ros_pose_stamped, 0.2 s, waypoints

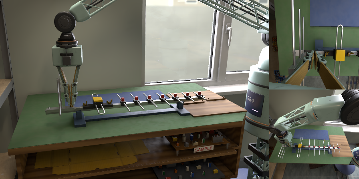R 1048 -57 907, 0 0 -100, -99 10 0, 3. Base. Camera 1041 1078 1293, -23 -93 -29, -97 24 0
pose: {position: {x: 1.0484, y: -0.0572, z: 0.9072}, orientation: {x: 0.670, y: -0.743, z: 0.000, w: 0.001}}
gripper: {position: 0.0026}
base: {forward: 0.0000, left: 0.0000, turn_left: 0.000}

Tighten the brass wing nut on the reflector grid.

pose: {position: {x: 1.0488, y: -0.0569, z: 0.9072}, orientation: {x: 0.522, y: -0.853, z: 0.000, w: 0.001}}
gripper: {position: 0.0000}
base: {forward: 0.0001, left: 0.0001, turn_left: 0.000}
